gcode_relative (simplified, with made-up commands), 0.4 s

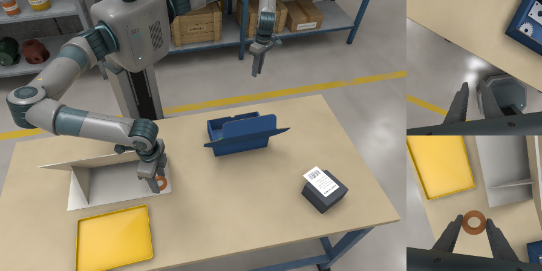R 632 -398 205, 0 0 -100, -55 84 0, 53. L 486 344 150, 1 -10 -99, 3 -99 10, 25. Base. Camera 1110 -623 1068, -46 43 -78, 72 70 -4

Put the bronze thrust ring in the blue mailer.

T1 G91 G1 X-2.9 Y95.5 Z30.1 A0.0 B-0.1 C24.0 S43.5
T2 G91 G1 X0.2 Y0.4 Z-0.2
